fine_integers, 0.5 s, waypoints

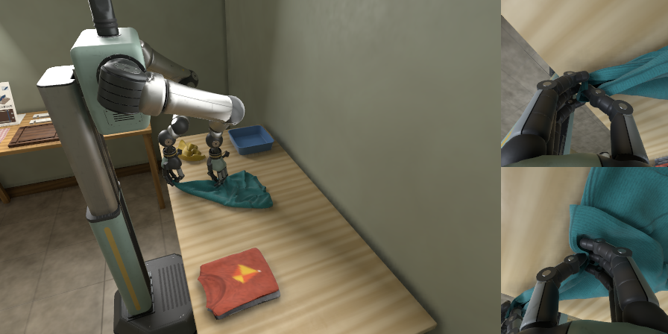R 368 90 30, 0 0 -100, 64 -77 0, 1, tips 0 -6 143, 23 3 144, 0 13 147, -23 5 145. L 173 139 48, 1 -1 -100, 77 -64 1, 0, tips 0 6 143, 23 -3 144, 0 -12 147, -23 -3 144. Base. Camera 131 -1022 897, 28 77 -57, 94 -34 0
36804,8987,3032,-29523,-10656,20,98,0,-585,14314,2303,297,14427,0,1283,14724,-2303,457,14483,17286,13874,4820,28318,13372,57,0,0,589,14263,2303,-261,14409,0,-1177,14742,-2303,-279,14422,0,0,0

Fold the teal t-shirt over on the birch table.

36790,8952,4570,-29536,-10590,-49,981,0,-1477,14544,2303,1185,14651,0,1174,14678,-2303,1295,14686,17270,13743,4394,28439,13282,109,1094,0,1561,14500,2303,-1316,14608,0,-1301,14620,-2303,-1302,14621,-1,-2,-1
